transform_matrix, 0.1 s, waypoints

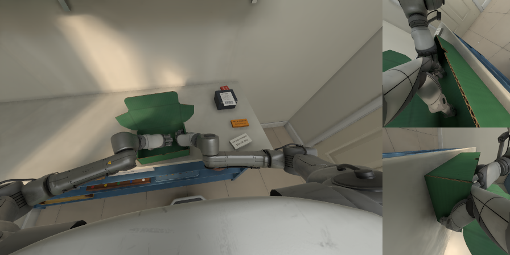R 510 -26 830, 80 -5 -59, -5 99 -15, 6, tips 16 37 133, 24 60 133, 6 58 134, -11 57 131. L 467 111 817, 37 -1 -93, -10 99 -5, 90, tips 10 3 133, 23 -104 135, 7 -104 135, -11 -105 131. Base. Head -8 56. Camera 119 -9 1479, 55 -8 -83, -14 -99 0
right matrix: -0.594 -0.050 0.803 0.510 -0.146 0.988 -0.047 -0.026 -0.791 -0.145 -0.595 0.830; gripper: 0.006; thumb: 0.016 0.037 0.133; index: 0.024 0.060 0.133; middle: 0.006 0.058 0.134; ring: -0.011 0.057 0.131
left matrix: -0.926 -0.096 0.365 0.467 -0.106 0.994 -0.007 0.111 -0.363 -0.045 -0.931 0.817; gripper: 0.090; thumb: 0.010 0.003 0.133; index: 0.023 -0.104 0.135; middle: 0.007 -0.104 0.135; ring: -0.011 -0.105 0.131
base: 0.000 0.000 0.000
head: -0.140 0.979

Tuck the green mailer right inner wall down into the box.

right matrix: -0.514 -0.053 0.856 0.513 -0.140 0.990 -0.023 -0.027 -0.846 -0.132 -0.516 0.815; gripper: 0.000; thumb: 0.018 0.052 0.129; index: 0.024 0.058 0.132; middle: 0.006 0.054 0.133; ring: -0.011 0.056 0.130
left matrix: -0.929 -0.105 0.356 0.468 -0.112 0.994 0.001 0.112 -0.354 -0.039 -0.935 0.806; gripper: 0.089; thumb: 0.010 0.002 0.134; index: 0.025 -0.103 0.135; ring: -0.011 -0.106 0.131
head: -0.140 0.976
